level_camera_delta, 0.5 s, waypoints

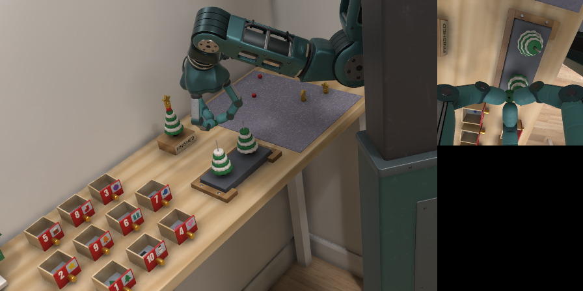R -116 613 999, 0 100 1, 53 1 -85, 10, tips 0 -15 136, 12 7 137, -10 6 137. Base. Camera 1592, -10 55 83, 99 17 0

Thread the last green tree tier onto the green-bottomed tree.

R502499463499499500490t500502499i498498498m502498498 B501500500
